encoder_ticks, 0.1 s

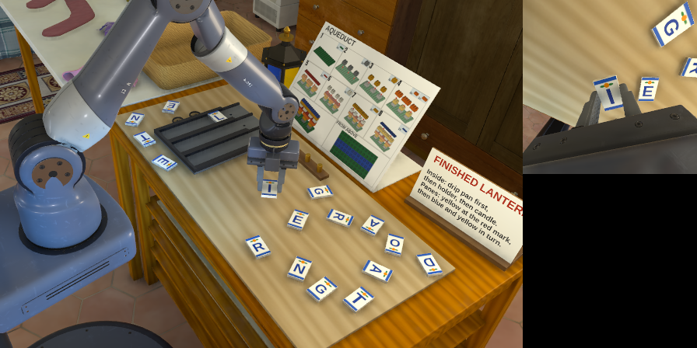R joints 18 47 90 -1 44 -59, 492 -139 75, -1 -1 -100, 67 -74 0, 34. Torso joints 539. Base. Camera -203 -763 878, 56 53 -64, 72 -69 6
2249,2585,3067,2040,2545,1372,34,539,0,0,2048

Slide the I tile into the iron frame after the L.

2179,2600,3033,2047,2562,1380,0,539,0,0,2048
